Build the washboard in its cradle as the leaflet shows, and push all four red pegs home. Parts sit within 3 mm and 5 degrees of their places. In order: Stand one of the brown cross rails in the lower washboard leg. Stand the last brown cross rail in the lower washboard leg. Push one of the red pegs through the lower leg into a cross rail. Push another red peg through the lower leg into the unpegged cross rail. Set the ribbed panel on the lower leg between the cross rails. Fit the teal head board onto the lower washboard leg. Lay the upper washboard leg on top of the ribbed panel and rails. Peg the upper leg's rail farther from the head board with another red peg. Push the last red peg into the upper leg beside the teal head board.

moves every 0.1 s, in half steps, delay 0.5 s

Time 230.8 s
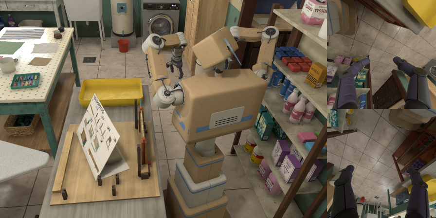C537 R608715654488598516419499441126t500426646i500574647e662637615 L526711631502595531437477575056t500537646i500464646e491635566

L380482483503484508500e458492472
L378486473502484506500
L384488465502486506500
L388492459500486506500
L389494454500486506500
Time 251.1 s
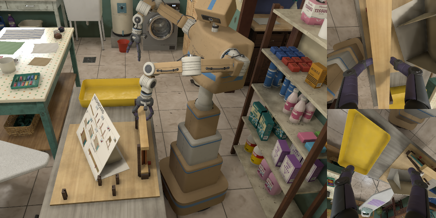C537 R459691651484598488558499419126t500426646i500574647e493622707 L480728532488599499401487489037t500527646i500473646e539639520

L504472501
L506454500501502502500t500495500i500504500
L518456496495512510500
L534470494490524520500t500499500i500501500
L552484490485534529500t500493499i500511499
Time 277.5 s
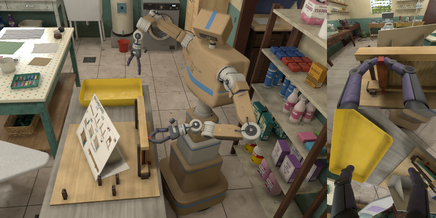C537 R459716650484598488558500419126t500426646i500574647e492647706 L493730494404522485484500599008t500511645i500487646e616710487

Lt500501500i500499500
Lt500503500i500497500
Lt500504500i500496500
L501496502t500507501i500495500
Lt500509501
Lt500509502
L505496502t500508502
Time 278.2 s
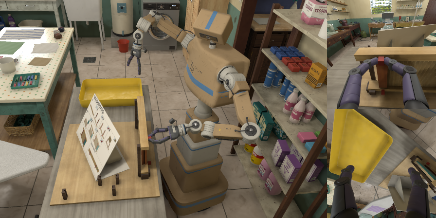C537 R459716650484598488558500419126t500426646i500574647e492647706 L493730494404522485484500599012t500513645i500485646e615710487

L523488505t500507502
L541478507t500512501i500493500
L536464506498500505500t500508500i500490500
L517452505496498508500t500504500
L503450503499500503500
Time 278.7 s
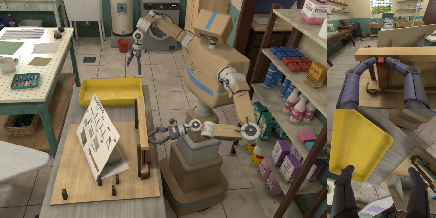C537 R459716650484598488558500419126t500426646i500574647e492647706 L493730494404522485484500599024t500520645i500480646e616710487

L500454500502502495500t500499500
L502470499
L504488501501500497500
hold
hold
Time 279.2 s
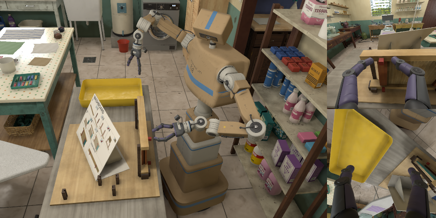C537 R459716650484598488558500419126t500426646i500574647e492647706 L499722495403519484484501599044t500532646i500471646e620702484

hold
hold
B497497501
B490489501
B480479502
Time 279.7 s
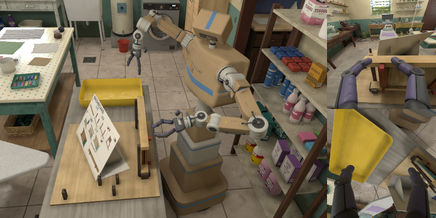C537 R459716650484598488558500419126t500426646i500574647e492647706 L499717495404522485485500599045t500531646i500470646e620697482

B471471503
B467467503
B468468503
B474473503
B482482502
hold
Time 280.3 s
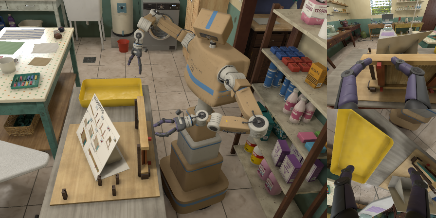C537 R462716657484598488559500419126t500426646i500574647e497647717 L503718501404522485484499599045t500531646i500470646e626697493

hold
hold
hold
hold
L499520515499500503500
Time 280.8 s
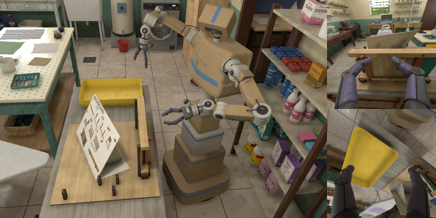C537 R470716675484598487560499420126t500426646i500574647e502647730 L512717519404522484483500599045t500531646i500470646e633698508

L488550521498500505500
L481576526496500506500
L480590533494500506500
L477604538494500508500
L477606538496500508500
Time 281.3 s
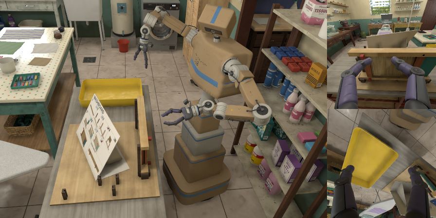C537 R470716674484598488560500420126t500426646i500574647e502647730 L512718519404522484483500599045t500531646i500470646e633700509

L475612538496500506500e467580569
L473612537498500505500e460568567
L471610533499500504500e454558567
L472606529501500504500e451548566
L473598526503504503500e448536558
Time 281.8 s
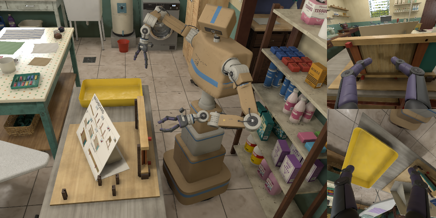C537 R469716673484598488560500420126t500426646i500574647e502647730 L506741526403516484484503599045t500531646i500470646e628726523

L476584523503506503500e449526548
L483564517503506503500
L490544514503508503500
L496522508
L501506502
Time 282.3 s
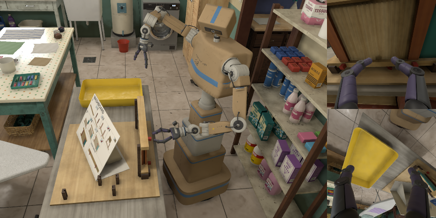C537 R469716673484598488560500420126t500426646i500574647e502647730 L498768534402511484484503599045t500531646i500470646e619739537

hold
R502498499
hold
hold
L502498499
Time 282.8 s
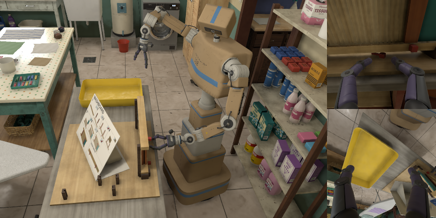C537 R469716674484598488560500420126t500426646i500574647e502647730 L494783538401508490490500599045t500531646i500470646e609743546

L501498497
hold
hold
hold
L487498498
L471500497
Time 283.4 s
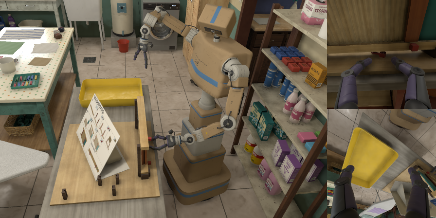C537 R469716673484598488560500420126t500426646i500574647e502647730 L494784538401508490490500599045t500531646i500470646e609743546

L467500497
L471500497
L474498499
L476498498
L477498500501500497500
L480498497
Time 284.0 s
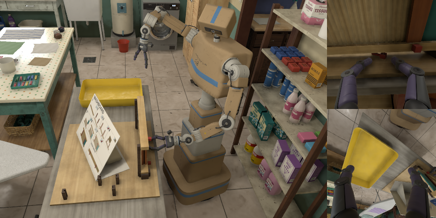C537 R469716673484598488560500420126t500426646i500574647e502647730 L490784537401508490490500599045t500531646i500470646e603743548

L488498489
L500496481
L510496481
L518496485
L521498488
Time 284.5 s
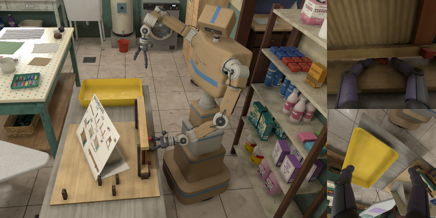C537 R469716673484598488560500420126t500426646i500574647e502647730 L483785537401509490490500599045t500531646i500470646e597742549

L522498490
L522496490
L522496490
L532496495
L541494502t500494500i500504500
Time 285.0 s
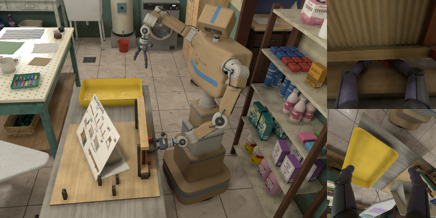C537 R469716673484598488560500420126t500426646i500574647e502647730 L483785533401509490490500599045t500531646i500470646e597742547

L546494511499500498500
L545492518501498496500t500494500i500505500e545498484
L541492521500498494500i500504500e539496484
L535492522501500496500i500501500
L522494514501500497500t500493498i500508498
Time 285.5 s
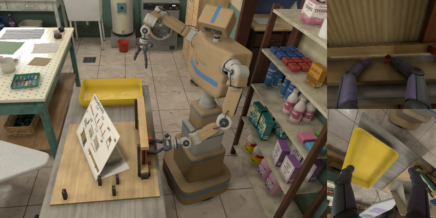C537 R469716673484598488560499420126t500426646i500574647e502647730 L490785531401510490490500599044t500531646i500470646e605742545

L508496506t500499500i500502501
Lt500495499i500507499
Lt500503501i500499501
L502496499498502501500
L500496494497514499500
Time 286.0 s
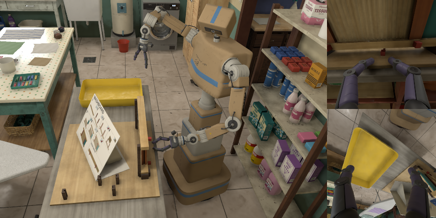C537 R469716673484598488560500420126t500426646i500574647e502647730 L500783536402514489489500599032t500523646i500475646e616741541

L497496486495524498500
L500496483499526498500
L502498487503522501500
L502498493503514501500
hold
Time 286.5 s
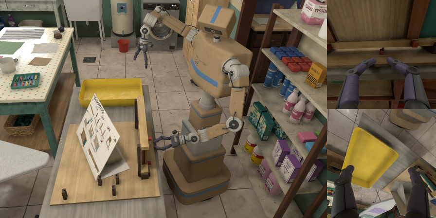C537 R469716673484598488560500420126t500426646i500574647e502647730 L500783536402514490490500600027t500522646i500479646e616740540

hold
hold
L502498499
L492498501
L470500504501500502500
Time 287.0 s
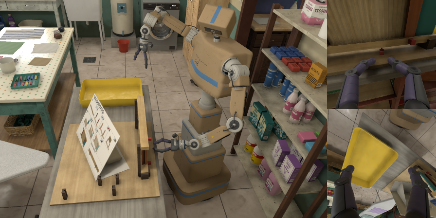C537 R469716673484598488560500420126t500426646i500574647e502647730 L500783533401515507508500600028t500523646i500478647e614737534

L456500507
L453500506
L459502504500498500500
L468500505
L478498504
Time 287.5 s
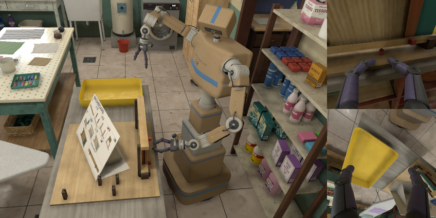C537 R469716673484598488560500420126t500426646i500574647e502647730 L497784533401514508508500600028t500523646i500478647e611737535

hold
hold
hold
Lt500494500i500505500
hold
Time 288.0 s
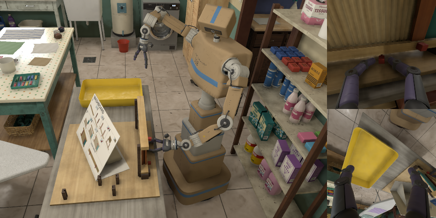C537 R469716673484598488560500420126t500426646i500574647e502647730 L487785534401513507507500600028t500523646i500478647e600738539

Lt500494500i500505500
Lt500494500i500505500
Lt500494500i500505500
Lt500494500i500505500
Lt500494498i500509497
Lt500483491i500526487
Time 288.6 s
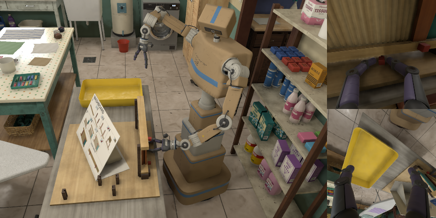C537 R469716673484598488560500420126t500426646i500574647e502647730 L487785534401514507507500600019t500518646i500482647e600738539

Lt500473483i500540473
Lt500470480i500543469
Lt500470481i500544469
Lt500471482
hold
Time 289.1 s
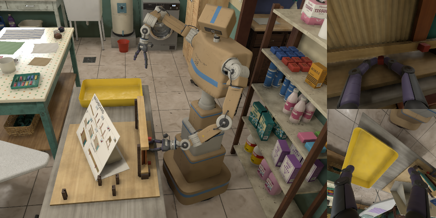C537 R469716673484598488560500420126t500426646i500574647e502647730 L487785534401514507507500600011t500512647i500485647e600738539

hold
hold
hold
L503496503
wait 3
L517496500
L534496499
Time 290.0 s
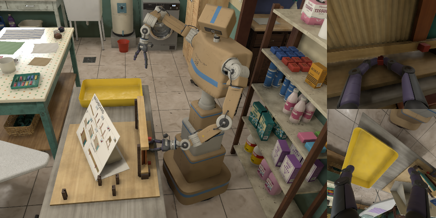C537 R469716673484598488560500420126t500426646i500574647e502647730 L487785534401514507507500600008t500510645i500486646e600738539

L544496497
L543494496502500499500
L541490496
L539480497
R503498501 L534456499498500501500e541478466
L526432508497498499500
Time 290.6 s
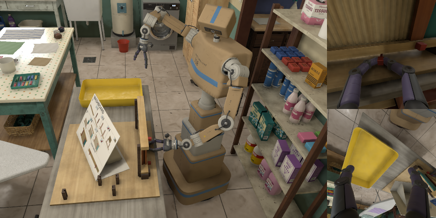C537 R469716673484598488560500420126t500426646i500574647e502647730 L491784534401514507507500600008t500510645i500486646e606738537

L512416534495492493500
L502404559492486490500
L497398571492484490500
L497396569495486491500e490506508
L495394565500486494500e474514516
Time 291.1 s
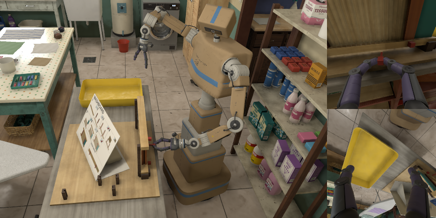C537 R469716673484598488560500420126t500426646i500574647e502647730 L500780533401515506507500600008t500510645i500486646e616736532

L494396561502486495500
L491404552504486494500
L489416542506488494500
L490436531505490496500
L493454524503494497500
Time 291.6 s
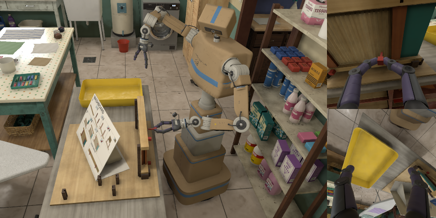C537 R469716674484598488560500420126t500426646i500574647e502647730 L500753548403524493494505600008t500510645i500486646e620734530

L498474513503496497500
hold
hold
hold
hold
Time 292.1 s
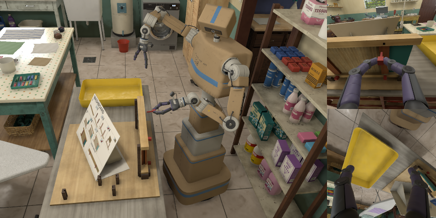C537 R469716674484598488560500420126t500426646i500574647e502647730 L497732559406529485484501599008t500510645i500486646e606741543

hold
L503498501498500507500
L501498502498500511500
L501500502496498514500
L500498500497498516500
L500500500497500516500
